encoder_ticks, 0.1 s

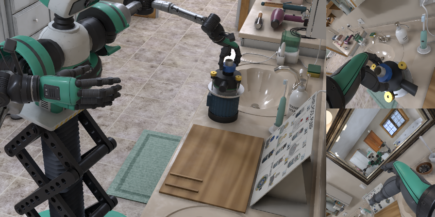R joints 21 52 40 117 -80 67 -111, 426 -334 585, 31 95 -4, 95 -31 6, 96, tips 15 -12 123, 21 106 124, 4 106 125, -13 107 122, -28 104 102. L joints 73 100 -71 110 56 -79 82, 402 570 248, 1 0 -100, -41 -91 0, 64, tips 15 -7 124, 23 -86 125, 6 -87 125, -10 -40 66, -21 -39 59. Torso joints 282. Base. Camera 1015 -1106 1077, -41 75 -51, 87 50 4
2283,2636,2498,3377,1137,2814,783,96,15,-12,123,21,106,124,4,106,125,-13,107,122,-28,104,102,2880,3187,1244,3304,2687,1152,2979,64,15,-7,124,23,-86,125,6,-87,125,-10,-40,66,-21,-39,59,282,0,0,2048

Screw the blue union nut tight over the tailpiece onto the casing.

2283,2636,2498,3376,1138,2814,783,96,15,-12,123,21,106,124,4,106,125,-13,107,122,-28,104,102,2877,3063,1280,3220,2658,902,3239,65,15,-7,124,23,-87,126,6,-87,126,-10,-40,66,-21,-40,59,282,0,0,2048
